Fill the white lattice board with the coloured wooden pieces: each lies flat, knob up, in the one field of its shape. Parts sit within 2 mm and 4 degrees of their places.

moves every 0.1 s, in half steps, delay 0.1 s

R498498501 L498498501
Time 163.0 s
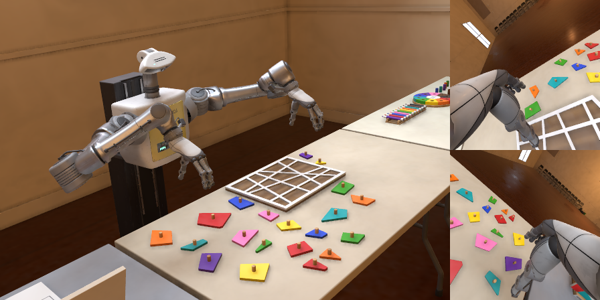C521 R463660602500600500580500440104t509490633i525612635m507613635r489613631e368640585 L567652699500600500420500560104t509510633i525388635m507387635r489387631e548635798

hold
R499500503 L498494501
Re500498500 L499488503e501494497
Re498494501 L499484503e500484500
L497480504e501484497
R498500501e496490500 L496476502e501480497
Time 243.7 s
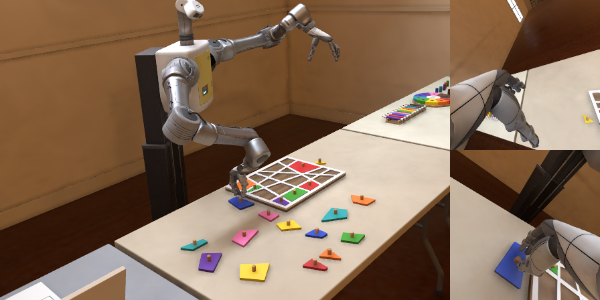C521 R498714678500600500440500580016t516535634i525567636m507567635r489544571e454620620 L604606803500600500403500523104t509510633i525388635m507387635r489387631e548589887

R498524501t501504500i500494500m500495500
R498516501t501504500i500494500m500495500
Rt501504500m500495500
Rt500501500i500498499m500499500
R498500501t500504499i500498499m499499499r500500498
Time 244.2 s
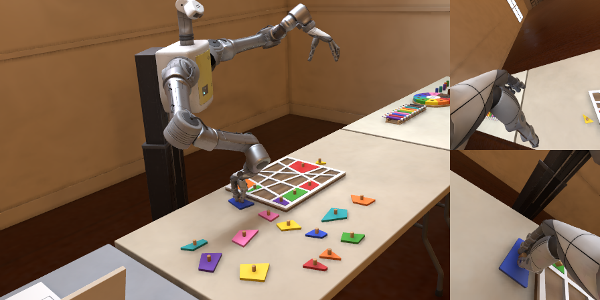C521 R498719678500600500440500580006t516538635i526560636m507561636r489544571e454623621 L604606803500600500403500523104t509510633i525388635m507387635r489387631e548589887

Rr500500497
Rr500500497
Ri499498499r500500498
R498496501
R498482501500504500500
R501464502500510500500
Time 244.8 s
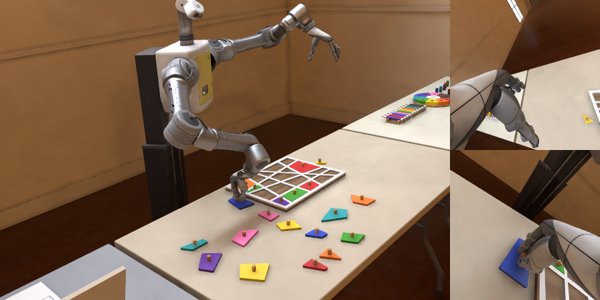C521 R498718678500600500440500580006t517539635i526560636m506561635r489544568e453622620 L605606803500600500403500523104t509510633i525388635m507387635r489387631e548589887

R506456503500524500500
R512458505500542500500e481462490
R513464507500556500500e472462490
R516470507500562500500e468466492
R516478507502564499500
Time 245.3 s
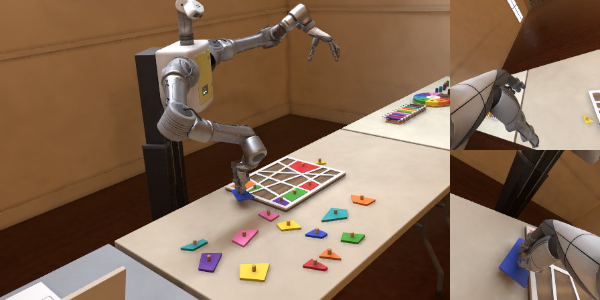C521 R501708679500600499471501596006t517539635i526560636m506561635r489544567e447612618 L605606803500600500403500523104t509510633i525388635m507387635r489387631e548589887

R517482506502566499500
R518484508502566499500
R518488508499566498500
R516490507499566498500
R515492510501564497500
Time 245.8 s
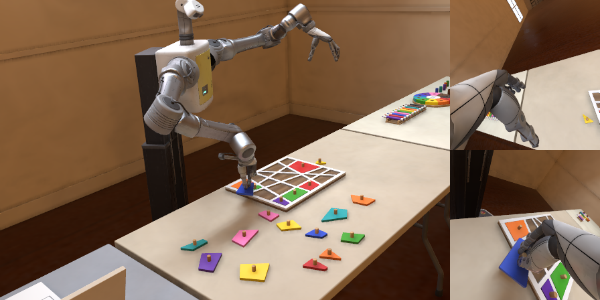C521 R506704680499600499526501597006t517539635i526560636m506561635r489544567e439608617 L605606803500600500403500523104t509510633i525388635m507387635r489387631e548589887

R515492510501564497500
R516496509501566497500t500504499r500501499
R516498509501566497500t499504499
R516498509499566498500t499504499r500500499
R518500508499566498500t499503499
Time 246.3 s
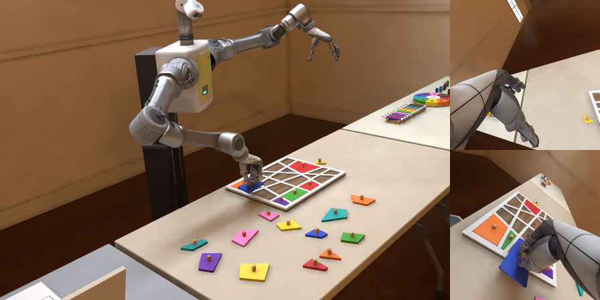C521 R510703683499600501576500565005t517539635i526560636m506561635r489545567e425620621 L604606803500600500403500523104t509510633i525388635m507387635r489387631e548589887

R517502506499566498500t499503499
R517502506497568499500t499503499
R517502506497568499500t499504499
R518504508497566499500t499504499
R517506506497566499500t499504499
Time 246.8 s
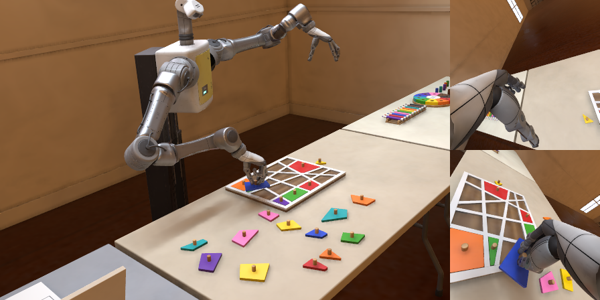C521 R516703685500600501600500504005t517539635i526560636m506561635r489544566e414656642 L604606803500600500403500523104t509510633i525388635m507387635r489387631e548589886

R516506509497566499500t499503499
R516508509497566499500t499503499
R516510509498566501500t499503499
R516514507498566501500t499503499
R516514507496558502500t499504499
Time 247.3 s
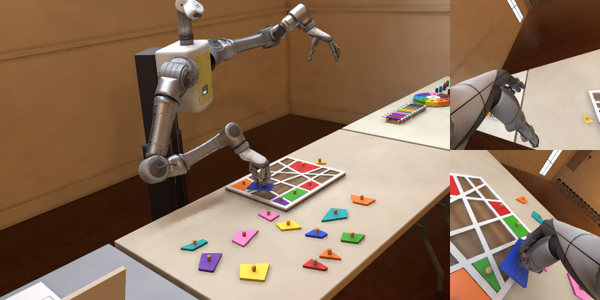C521 R521706687501600501584500446006t517539634i526560636m506561635r489544566e421680668 L605606803500600500403500523104t509510633i525388635m507387635r489387631e548589886

R511516508496546502500t499504499
R508518507498534501500t499503499e535528547
R505520504500524500500t499503499
R503512501500512500500t499503499
R500502500498504501500t499503499
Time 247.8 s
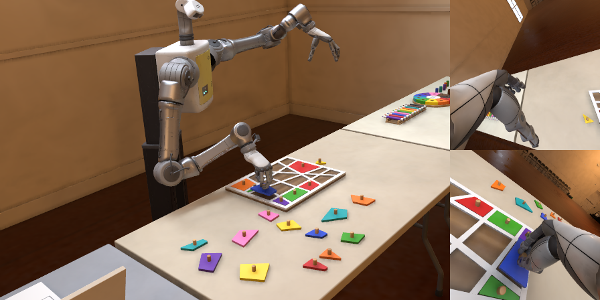C521 R524711688500600501561500421006t517539634i526560636m506561635r489544566e428687680 L605606804500600500403500523104t509510633i525388635m507387635r489387631e548589886

R497498499t499503499
Rt499504499
Rt499504499
Rt499503499
Rt499503499
R496500497t499503499
Rt499503499
Rt499503499
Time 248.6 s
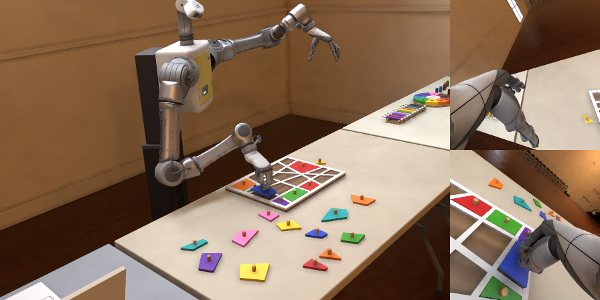C521 R523711688500600500561500421006t517539634i526560635m506561635r489544566e428687680 L605606804500600500403500523104t509510633i525388635m507387635r489387631e548589886

Rt499503499
Rt499504499
R499500498501500497500t499504499
R501502497501498493500t499503499
R499504498500496488500t499503499
R495506498501496486500t499503499
R495506498500498488500t499503499
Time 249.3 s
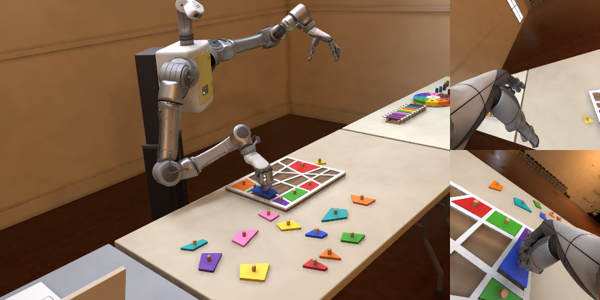C521 R524712687505600500562497422006t517539634i526560635m506561635r489544566e423686679 L605606804500600500403500523104t509510633i525388635m507387635r489387631e548589886

R496506500501500493500t499503499
R496506500t499503499
R493506499t499503499
R493506499499500503500t499504499
R497508499499500507500t499504499
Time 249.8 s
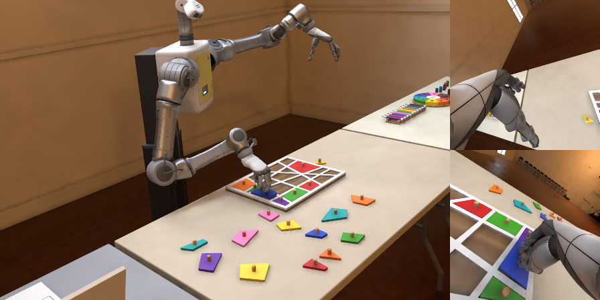C521 R523714687510600500562494422006t517538634i526560635m506561635r489544566e420685680 L605606804500600500403500523104t509510633i525388635m507387635r489387631e548589886

R503508501500500512500t499503499
R504508500499500514500t499503499
R504506500500500512500t499503499
Rt499503499
Rt499503499
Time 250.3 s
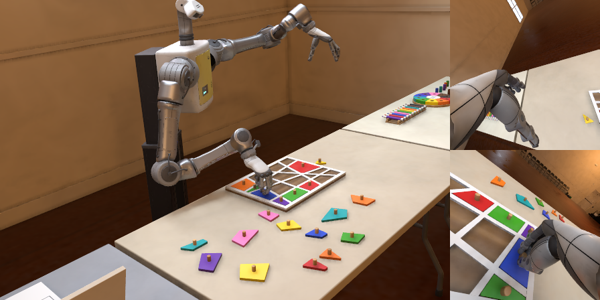C521 R524716687500600500562500422006t517539634i526560635m506561635r489544566e426686680 L605606804500600500403500523104t509510633i525388635m507387635r489387631e548589886

Rt499503499
Rt499503499
Rt499502500i500499500
Rt500501500i500501500m500500501
Rt500499500m500501500
Ri500501500
Rt500499500i500501500m500502500
Rt500498500i500502500m500502500
Rt499495500i500506500m500505500
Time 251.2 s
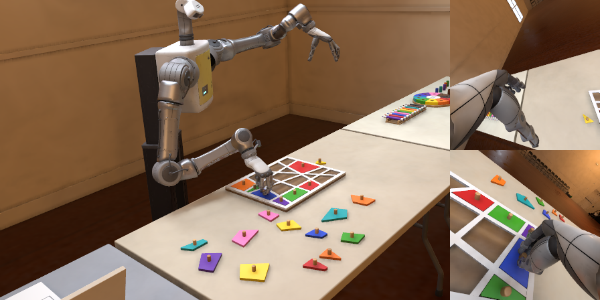C521 R523716687500600500562500422008t516537634i526561636m506562635r489544566e426686680 L605606804500600500403500523104t509510633i525388635m507387635r489387631e548589886

Rt499493500i500509500m500507500r500500502
Rt499496500i500507500r500499504
hold
Rr500500503
hold
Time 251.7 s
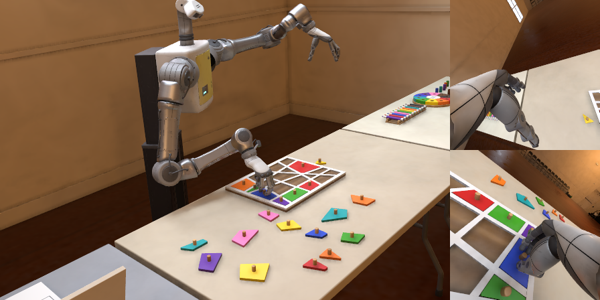C521 R523716687500600500562500422023t515531634i526571636m506570635r489543570e426686680 L605606804500600500403500523104t509510633i525388635m507387635r489387631e548589886

R497490499r500500501
R497476499e511498492
R498462488500502500500
R495454466500508500500
R491460441500516500500
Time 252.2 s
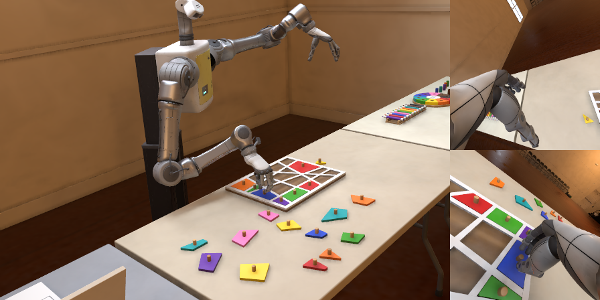C521 R523710685500600500561500421023t515531634i526571636m506570635r489543571e428686678 L605606804500600500403500523104t509510633i525388635m507387635r489387631e548589886

R488474415500524500500e502490478
R486486400500528500500e497488474
R483492395500530500500e495488475
R483496395498530501500e498490476
R483498395497530499500e501490477
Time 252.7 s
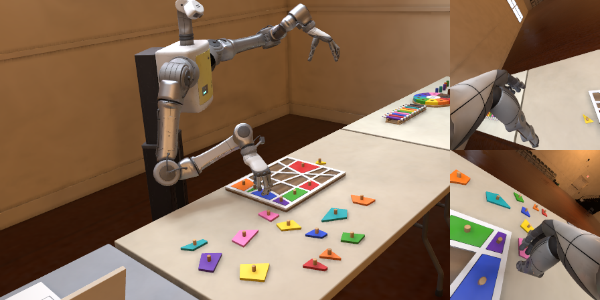C521 R520705664500600501544501410023t515531634i526571636m506570635r489543571e427684673 L605606804500600500403500523104t509510633i525388635m507387635r489387631e548589886

R485498394497530499500e504490477
R483498395498530501500e509490479
R483498395498530501500e514488476
R485500394497530499500e516488475
R485500394497530499500e520488473
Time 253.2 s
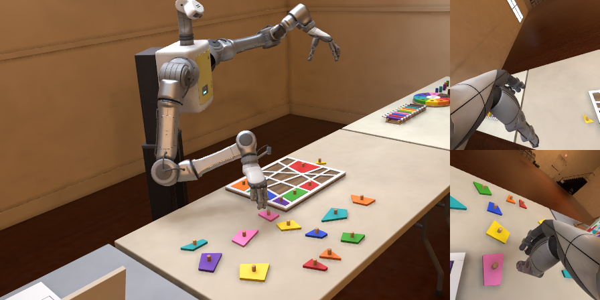C521 R516705633500600501515501401023t515531634i526571636m506570635r489543571e428680666 L605606803500600500403500523104t509510633i525388635m507387635r489387631e548589887

R484498397498530501500e524488473
R483498395498530501500e529486470
R483498395497532499500e531484469
R486500396497530499500e535482469
R484498397498530501500e539478467
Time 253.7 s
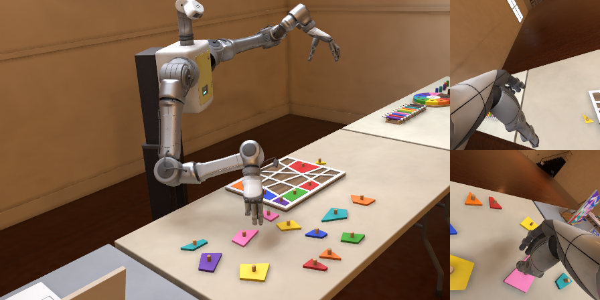C521 R512705605500600501487501401023t515531634i526571636m506570635r489543571e435676658 L605606803500600500403500523104t509510633i525388635m507387635r489387631e548589886

R484498397498530501500e543476465
R485500394497530499500e546472463
R485504394497530499500e549470464
R484506397498530501500e555466463
R485510406498528501500e555464467
